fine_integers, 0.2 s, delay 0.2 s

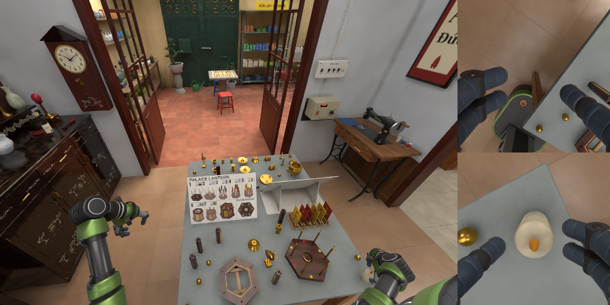R 356 -712 886, -6 -16 -98, -94 35 0, 50, tips 0 -34 146, 12 33 147, -12 33 147. L 546 329 1156, 15 9 -99, 50 -87 0, 46, tips 0 32 146, 12 -31 147, -12 -31 147. Base. Head -6 38. Camera 119 -11 1841, 78 -9 -61, -11 -99 0
35648,-71165,88643,17030,-24611,1485,4974,0,-3377,14553,1151,3293,14696,-1152,3320,14702,54631,32919,115638,-29795,-7983,-2558,4594,0,3217,14551,1151,-3086,14671,-1152,-3086,14671,0,0,0,-1104,6601

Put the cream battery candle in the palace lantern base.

35649,-71167,85833,17030,-24608,1484,4648,0,-3218,14534,1151,3134,14677,-1152,3160,14682,54629,32897,115646,-29796,-7985,-2560,4586,0,3248,14596,1152,-3062,14679,-1151,-3061,14679,4,2,0,-1104,6601
